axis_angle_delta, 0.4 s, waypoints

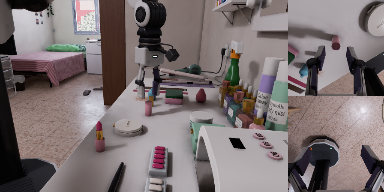R 680 -248 239, 0 0 -100, 0 -100 0, 96. L 593 438 77, 0 0 -100, -2 -100 0, 44. Camera 1054 68 253, -76 58 -31, 60 80 2

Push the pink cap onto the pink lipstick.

right position: -0.1 0.0 0.1; rotation: 0.31 -0.95 -0.06 0.1
left position: 0.0 0.0 -2.4; gripper: 3.7
